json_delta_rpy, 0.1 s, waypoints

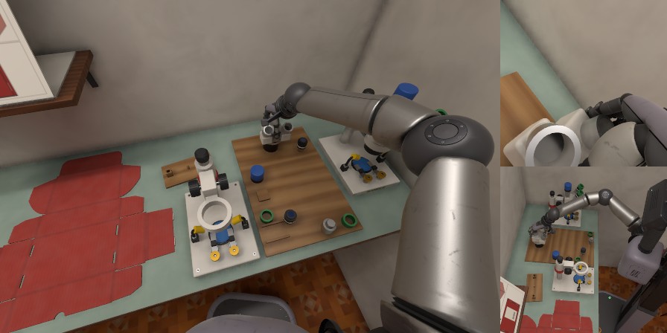R 639 -21 106, 0 0 -100, 91 42 0, 68, tips 13 -1 105, 17 83 106, 3 77 105, -11 77 102. Base. Camera 124 5 588, 59 5 -81, 8 -100 0

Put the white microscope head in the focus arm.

{"arm": {"position": {"x": 0.5, "y": 0.2, "z": 0.0}, "grip": 0.64, "thumb": {"thumb_x": 1.0, "thumb_y": 29.0, "thumb_z": -1.2}, "index": {"index_x": 0.0, "index_y": -14.1, "index_z": 2.0}, "middle": {"middle_x": 0.0, "middle_y": -12.4, "middle_z": -1.1}, "ring": {"ring_x": 1.0, "ring_y": -5.4, "ring_z": 0.0}}, "base": {"forward": 0.1, "left": -0.1, "turn_left": 0.0}}
